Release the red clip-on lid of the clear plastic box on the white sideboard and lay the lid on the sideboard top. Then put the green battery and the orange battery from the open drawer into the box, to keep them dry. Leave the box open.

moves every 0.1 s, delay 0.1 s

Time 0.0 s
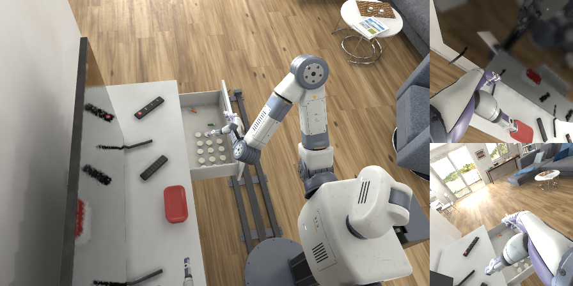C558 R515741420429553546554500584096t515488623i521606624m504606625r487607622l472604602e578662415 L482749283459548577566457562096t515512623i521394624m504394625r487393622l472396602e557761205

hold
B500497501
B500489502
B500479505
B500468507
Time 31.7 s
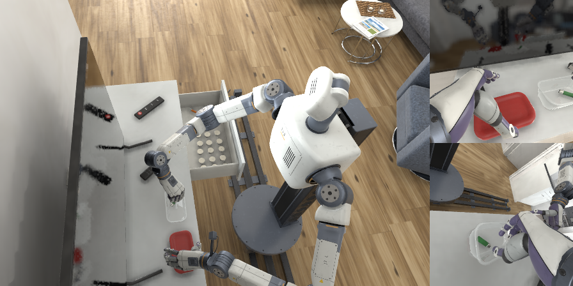C558 R471816375484597480585504448017t515525625i515569625m507543574r491540566l479539560e506779457 L484816319474581552595514527096t515519619i521387621m504387621r488386618l472389598e594763267

R505485544506494519500
R507499554507492523500
R508509557508492524500
R507514558509492524500
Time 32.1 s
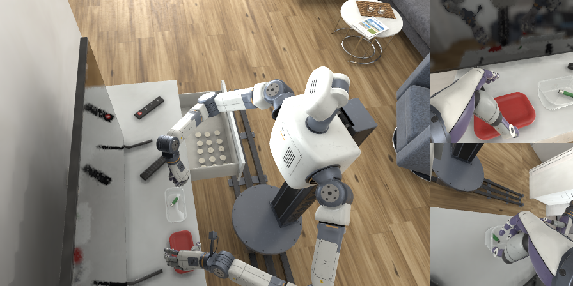C558 R473813393460591485585530457017t515524625i515570625m507543574r491540566l479539560e508777472 L484816319474581552595514527096t515519619i521387621m504387621r488386618l472389598e594763267

R507515559510492524500
R508515561510492522500
R509516563512492520500
R509517565514493516500
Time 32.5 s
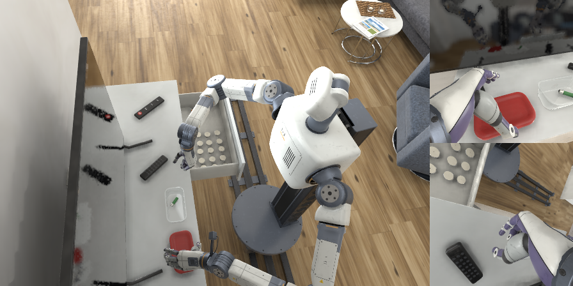C558 R475819418434575491574562472017t515524625i515570625m507543574r491540566l479539560e518773496 L484816319474581552595514527096t515519619i521386621m504387621r488386618l472389598e594763267

R509518564515495512500
R510518563516496508500
R511519562518498505500
R512519561519500501500
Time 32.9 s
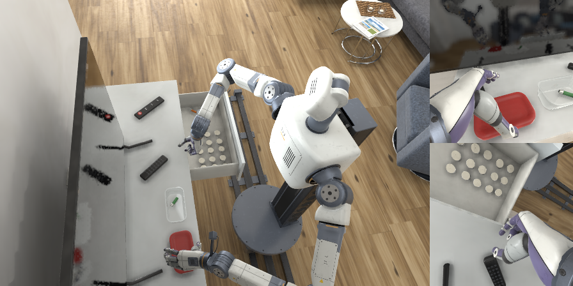C558 R478826444423564500564577493017t515524625i515570625m507543574r491540566l479539560e530764514 L484816319474581552595514527096t515519619i521386621m504387621r488386618l472389598e594763267

R513520562521501497500
R513520561521502495500
R512520561521502495500
R511521560521501495500
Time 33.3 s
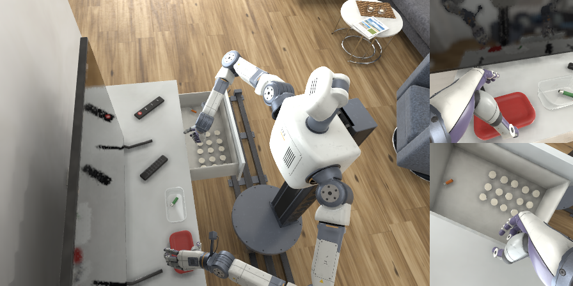C558 R484834470425564519566573514017t515524625i515570625m507543574r491540566l479539560e535757520 L484816319474581552595514527096t515519619i521386621m504387621r488386618l472389598e594763267

R510523562521499494500
R508525561519497493500
R507527561518495491500
R504530559516492488500
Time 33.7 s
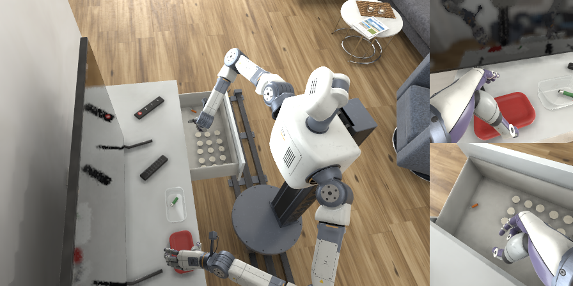C558 R488843496430562535572561535017t515524625i515570625m507543574r491540566l479539560e538755523 L484816319474581552595514527096t515519619i521386621m504387621r488386618l472389598e594763267

R501532558514490486500
R498534556512487485500
R496536556511485483500 Li500499499
R495537555510484482500
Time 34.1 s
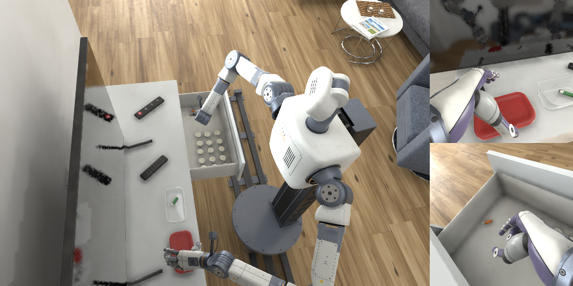C558 R488859523438570537573533559017t515524625i515570625m507543574r491540566l479539560e540759522 L484816319474581552595514527096t515519619i521386621m504387621r488386618l472389598e594763267

R493537554510483481500
R492538554509483480500
R493534547508485483500
R496520527505491490500
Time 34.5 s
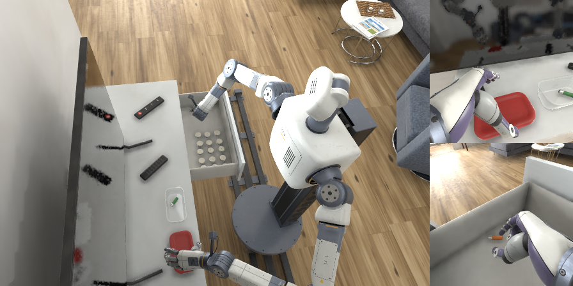C558 R486873543449579534564509576017t515524625i515570625m507543574r491540566l479539560e538766518 L484816319474581552595514527096t515519619i521389622m504387621r488386618l472389598e594763267

R499506508
hold
hold
hold
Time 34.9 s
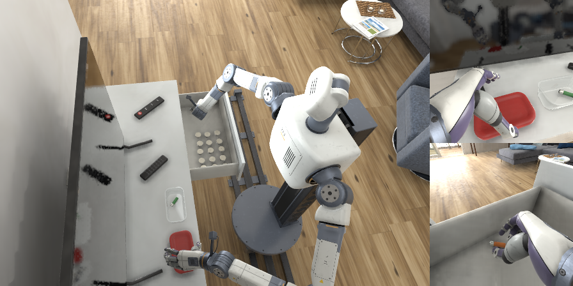C558 R485876547452581534560503580017t515524625i515570625m507543574r491540566l479539560e538770515 L484816319474581552595514527096t515519619i521389622m504387621r488386618l472389598e594763267

hold
hold
R499501499
hold
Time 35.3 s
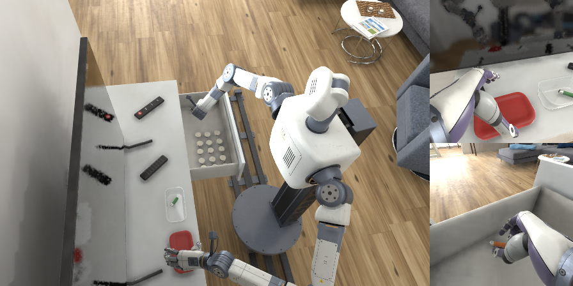C558 R485876547452581534560503580017t515524625i515570625m507543574r491540566l479539560e538771515 L484816319474581552595514527096t515519619i521389622m504387621r488386618l472389598e594763267

hold
hold
R501507505
R501514509
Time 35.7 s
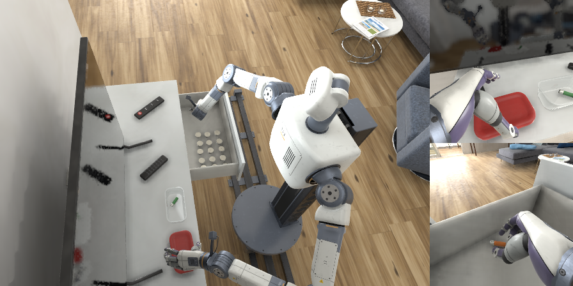C558 R485877548451581534560503580017t515524625i515570625m507543574r491540566l479539560e537772514 L484816319474581552595514527096t515519619i521389622m504387621r488386618l472389598e594763267

R501518511
R500519511
R500520507
R500521502
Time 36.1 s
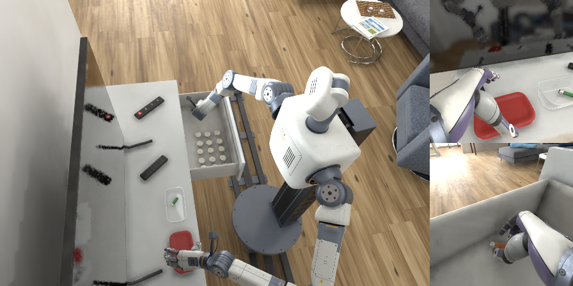C558 R485885552451581534560503580017t515524625i515570625m507543574r491540566l479539560e537779508 L484816319474581552595514527096t515519619i521389622m504387621r488386618l472389598e594763267

R500518500
R500513500
R500507500
hold
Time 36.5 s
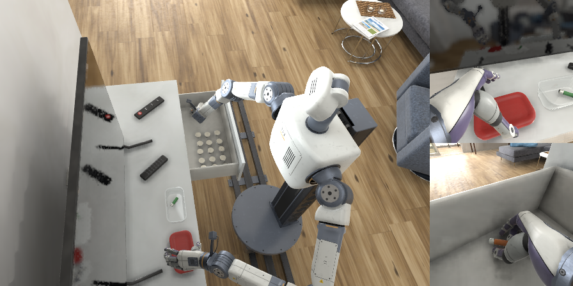C558 R485891552452581534560503580017t515524625i515569625m507543574r491540566l479539560e536784502 L484816319474581552595514527096t515519619i521389622m504387621r488386618l472389598e594763267

hold
Rt500506500i499497501
hold
Rt500506500i500495500
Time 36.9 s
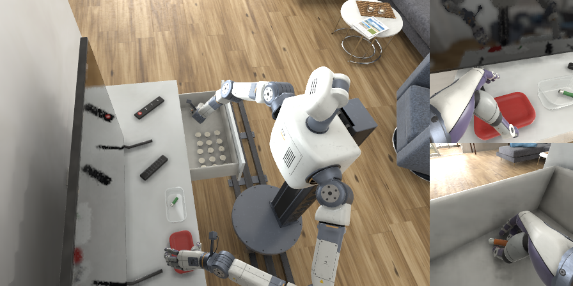C558 R485890552452580534561502580012t515529625i515568626m507543574r491540566l479539560e536785502 L484816319474581552595514527096t515519619i521389622m504387621r488386618l472389598e594763267

Rt500505500i500492500
Rt500505500
Rt500505500i501492500
Rt500505500i501491499
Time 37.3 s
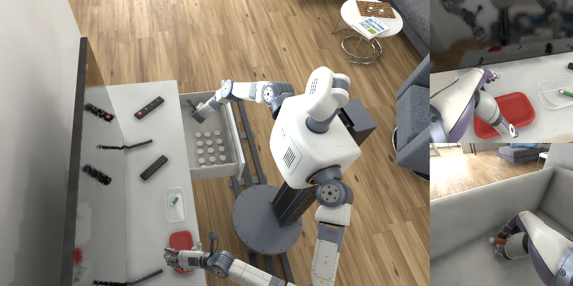C558 R486890552452580534561502580004t515534625i515562626m507543574r491540566l479539560e536785502 L484816319474581552595514527096t515519619i521389622m504387621r488386618l472389598e594763267

Rt500503500i501494499
Rt500505498i501493497m500500499r499500499l500500499
Rt500507497i501492497m500500497r500500497l500500497
Rt500506498r500500497
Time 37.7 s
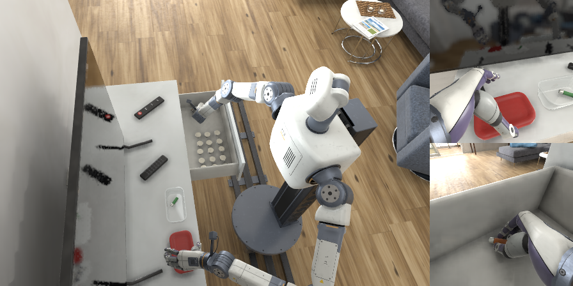C558 R485891552452581534561503580002t515535625i516559626m507543574r490540566l478539559e536785502 L484816319474581552595514527096t515519619i521389622m504387621r488386618l472389598e594763267

Rm500500497r500500497l501500497
Rm500500497r500500497
Rm500500497l501501498
hold
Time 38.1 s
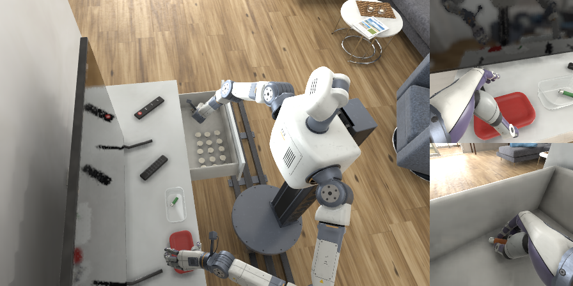C558 R485891552452581534561503580002t515535625i516559626m507544569r490540561l479540555e536785502 L484816319474581552595514527096t515519619i521389622m504387621r488386618l472389598e594763267

Rm500500497r500501498l500501498
R500501499
R500500499
R500497499
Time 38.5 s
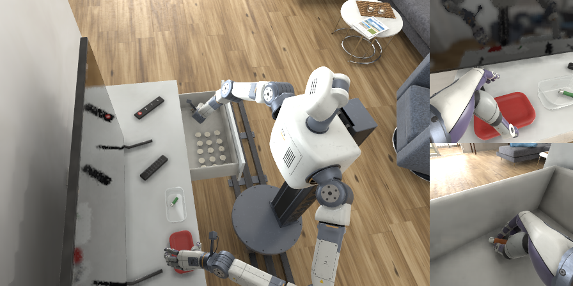C558 R485891552451581534560503580002t515534625i516559626m507544566r490541559l479541553e536785502 L484816319474581552595514527096t515519619i521388622m504387621r488386618l472389598e594763267

R500493500
R500486499t501505498i501495499m500500501r499501500
R500479494l500500501
R500472489t501506498r500500501
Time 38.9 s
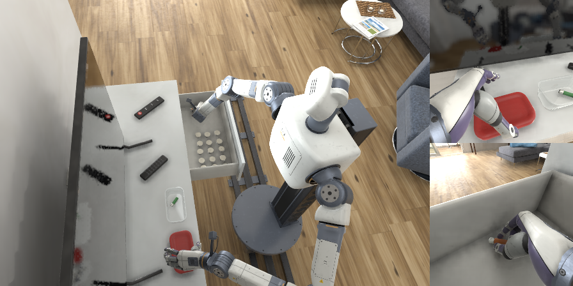C558 R485887551451581534560503580002t515534624i516559626m507544567r490541559l479541553e537782505 L484816319474581552595514527096t515519619i521388622m504387621r488386618l472389598e594763267

R500467485499501501500r500500501
R500463477497504505500
R500458466494508511500
R501455458492511515500
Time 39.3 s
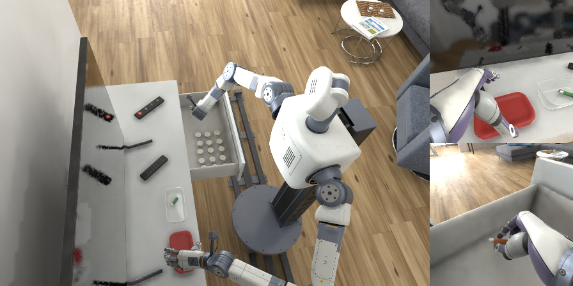C558 R485870541448578533564511576002t515535624i516559626m507544567r490541560l478541554e538765518 L484816319474581552595514527096t515519619i521388622m504387621r488386618l472389598e594763267

R501454454492512516500t501507498i500493498
R500455453492512516500r500500499
R499455452491513516500l500500499
R499457452489512515500m500500499r500501499
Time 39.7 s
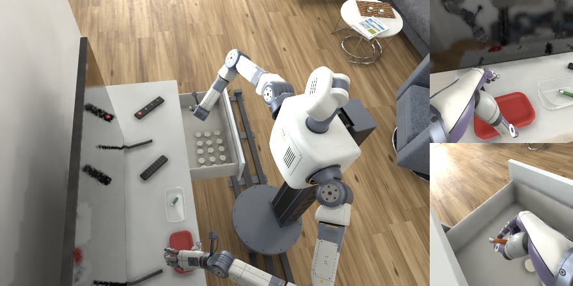C558 R485854524438570535571531564002t515535624i516559626m507544567r490541560l478541554e540756523 L484816319474581552595514527096t515519619i521388622m504387621r488386618l472389598e594763267

R498460448488511514500
R497464445486510512500
R496469442484509510500e494493499
R494473440482507509500
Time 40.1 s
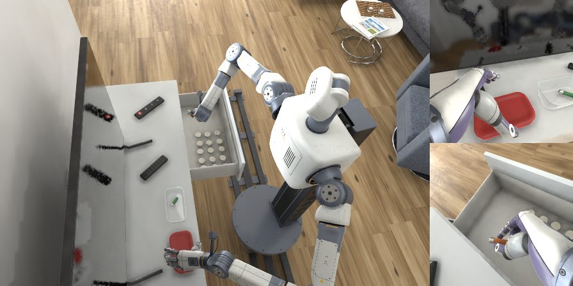C558 R484836500430564532571556542002t515535624i516559626m507544566r490542559l478541553e539749525 L484816319474581552595514527096t515519619i521388622m504387621r488386618l472389598e594763267

R493479440481505506500
R492483438479503504500
R491487437477501503500
R491490438477500502500t501506499i501494498
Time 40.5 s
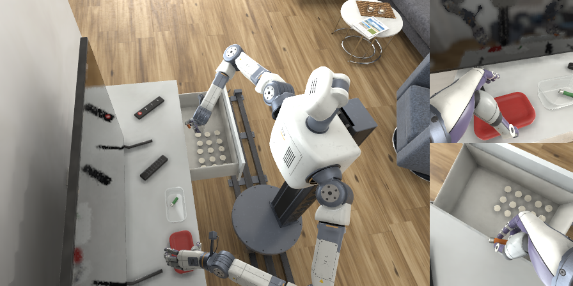C558 R481829477427566519569569523002t515535624i516559626m507544566r490542559l478541553e537750523 L484816319474581552595514527096t515519619i521388622m504387621r488386618l472389598e594763267

R491492437476500502500
R490492437476499502500
R490492438476499501500t500507498
R491492438477500500500
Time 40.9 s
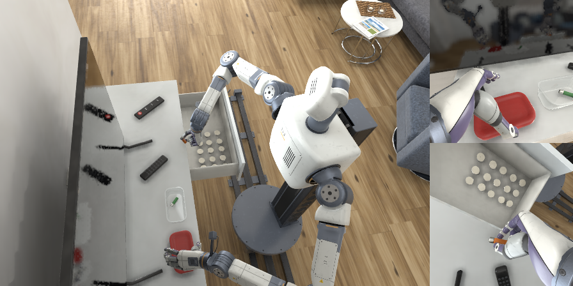C558 R477825451426567497567574499002t516534625i516559626m507544566r490542559l478541553e533756519 L484816319474581552595514527096t515519619i521388622m504387621r488386618l472389598e594763267

R492492438479501498500
R492491436480502496500t501505498e482523474
R493490436482503493500i501495499m500500501l501500501
R494489436485504490500t501506498i501494498
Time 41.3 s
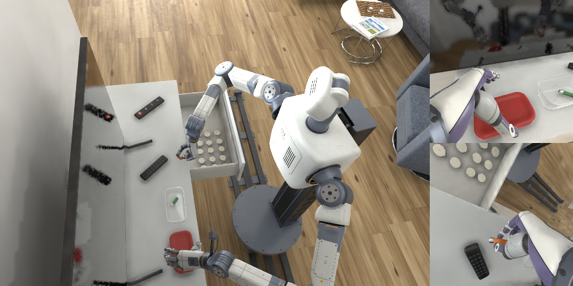C558 R474822424428566479569568476002t516535624i516559626m507544566r490542559l478541554e527766511 L484816319474581552595514527096t515519619i521388622m504387621r488386618l472389598e594763267

R495488435486505486500t500506499i501495499
R495487436489506483500t500505499r500499501
R496486435490506480500
R497486435492506477500
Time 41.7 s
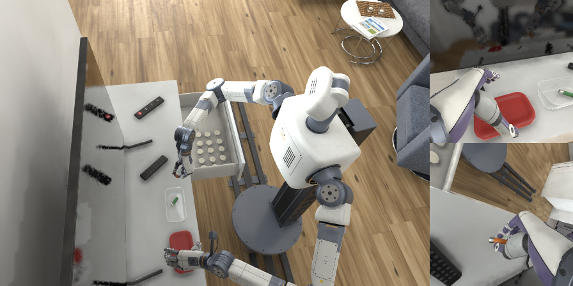C558 R472817397441575472579547460002t516535624i516560626m507544567r490541560l479541554e517775493 L484816319474581552595514527096t515519619i521388621m504387621r488386618l472389598e594763267

R497486436493507476500
R497485435494507475500
R497485435494507475500
R498489450495505480500 Li501497498
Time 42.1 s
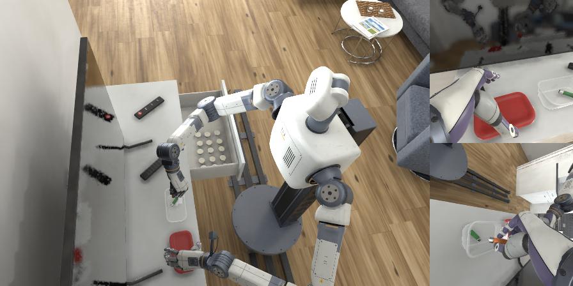C558 R472811367471590467585509448002t516535624i516560626m507544567r490541560l479541554e506778460 L484816319474581552595514527096t515519619i521388621m504387621r488386618l472389598e594763267

R499495474497503490500
R500499495
hold
hold
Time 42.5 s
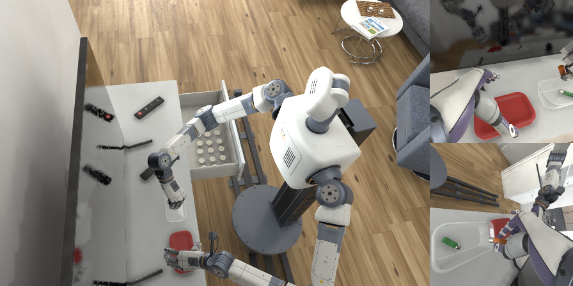C558 R472810361478591466584500445002t516535624i516560626m507544567r490541560l479541554e505777453 L484816319474581552595514527096t515519619i521389622m504387621r488386618l472389598e594763267

hold
hold
R500513500500499500500
R500526501
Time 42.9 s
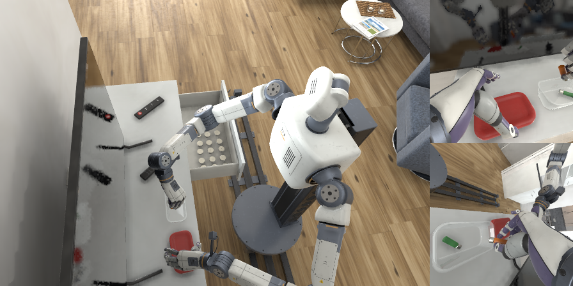C558 R472811361478591466584500446002t516535624i516560626m507544567r490541560l479541554e505778453 L484816319474581552595514527096t515519619i521389622m504387621r488386618l472389598e594763267

R500532500500499500500
R500530500
R500529500
R501528500
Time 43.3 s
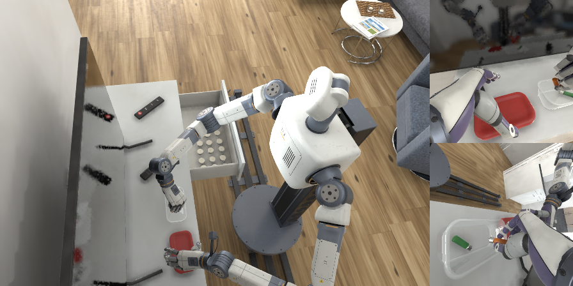C558 R472824361478591465585500447002t516535624i516560626m507544567r490541560l479541554e508782452 L484816319474581552595514527096t515519619i521389622m504387621r488386618l472389598e594763267

R500521500
R500515500t500504499i500495499m500500501
R500508500t500501500i500498500m500500501
Rt500499500i500501500m500500499
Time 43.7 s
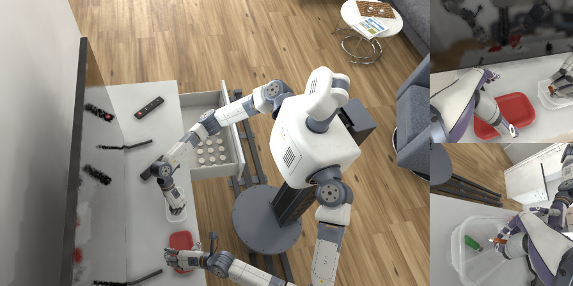C558 R472831361478591465585500447002t515535624i516560627m507544568r490541560l479541554e509783451 L484816319474581552595514527096t515519619i521389622m504387621r488386618l472389598e594763267

Rt501497500i500503500m500500499
Rt500495500i499507500m500500501r500500501
Rt500497500i500504499m500499503r500500502l500499502
Ri500501499m499500505r500500503l500499504
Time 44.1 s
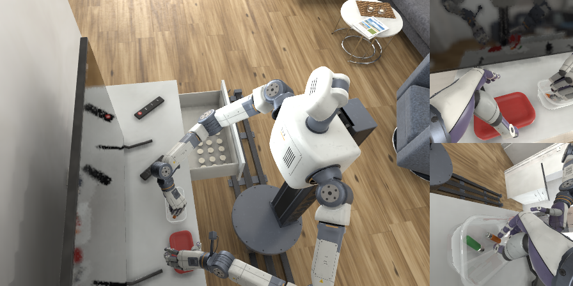C558 R472831361478591465585500447008t516531624i515564627m507544568r490541561l479541555e509783451 L484816319474581552595514527096t515519619i521389622m504387621r488386618l472389598e594763267

Rm499500505l500499504
Rm500500502r500500502
Rt499500500m500500502r500500502
hold
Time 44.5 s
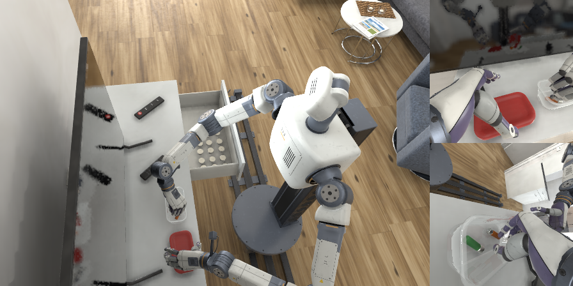C558 R472831361478591465585500447008t515531624i516564626m506543573r490541564l479539559e509783451 L484816319474581552595514527096t515519619i521389622m504387621r488386618l472389598e594763267

Rr500499501l500500501
Rr500499501
hold
R500491500 L504496499500499501500
